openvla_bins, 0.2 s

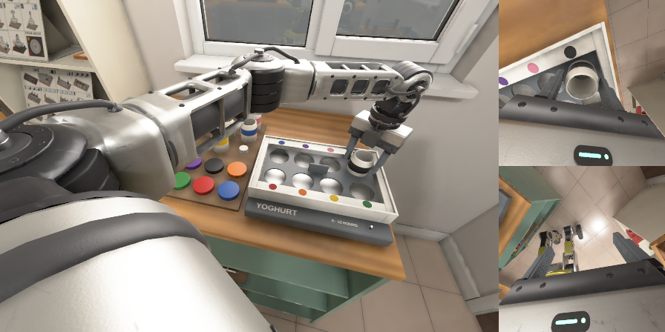R 395 183 44, 0 70 71, 70 51 -50, 110. L 298 -13 523, 0 71 71, 66 53 -53, 64. Base. Head 46 45. Camera 445, 0 -70 -71

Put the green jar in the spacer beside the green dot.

128 128 128 128 128 128 255 128 124 124 128 128 128 163 128 128 128 128 128
